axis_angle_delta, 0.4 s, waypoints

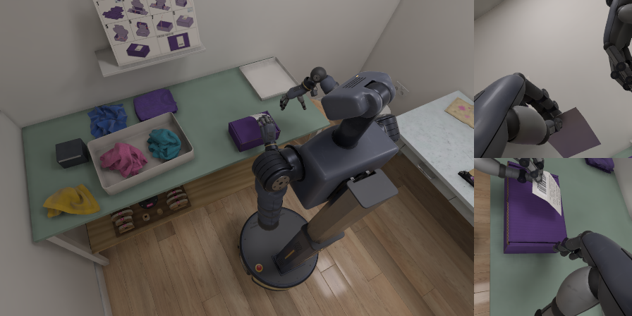R 497 -193 989, -16 -13 -98, 52 83 -19, 96, tips 15 -12 123, 21 104 125, 4 106 125, -13 107 121, -28 104 102. L 480 -14 988, 95 -16 -27, -27 5 -96, 0, tips 15 -44 123, 21 -55 125, 4 -56 124, -12 -52 121, -28 -54 109. Base. Camera -228 527 2001, 46 -26 -85, -41 -91 6

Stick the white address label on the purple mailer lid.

right position: 2.3 2.8 -1.5; rotation: 0.03 0.01 1.00 17.4; gripper: 9.6; thumb: 0.0 -0.1 0.0; index: 0.0 0.1 0.0; middle: 0.0 0.0 0.0; little: 0.0 0.0 0.0
left position: 0.0 0.0 -0.8; rotation: -0.57 0.79 -0.22 0.1; thumb: 0.2 -1.0 -0.4; index: -0.1 1.0 -0.4; middle: 0.0 0.4 -0.2; ring: 0.0 0.0 0.0; little: 0.0 0.0 0.0
base: 0.0 0.0 0.0
